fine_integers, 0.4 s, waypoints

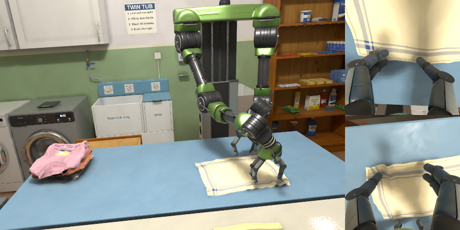R 650 -2 892, 1 -4 -100, 0 -100 4, 88, tips 0 -53 146, 12 52 147, -12 52 147. L 413 -8 888, 0 -1 -100, 1 -100 1, 58, tips 0 39 146, 12 -37 146, -12 -37 147. Base. Camera 1482 -430 1458, -95 7 -31, 9 99 -6
64976,-245,89159,31023,54,130,8793,0,-5302,14568,1151,5203,14677,-1152,5198,14668,41283,-848,88850,31333,143,20,5841,0,3852,14596,1152,-3677,14641,-1152,-3720,14670,0,0,0

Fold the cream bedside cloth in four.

64509,-3885,90616,31112,88,123,5351,0,-3441,14564,1152,3403,14676,-1151,3333,14666,41626,-4194,90502,31338,136,24,3668,0,2947,14477,1151,-2962,14643,-1152,-2978,14673,-1,6,0
